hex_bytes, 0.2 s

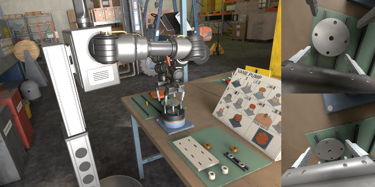R 161 521 1142, -9 97 21, -94 -1 -35, 109. L 126 535 1241, 9 97 -23, -93 0 -36, 110. Base. Camera 575, -4 37 93, 99 11 0

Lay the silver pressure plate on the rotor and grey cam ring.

7FD7F286880C7F080B016800800800800800800000800800800
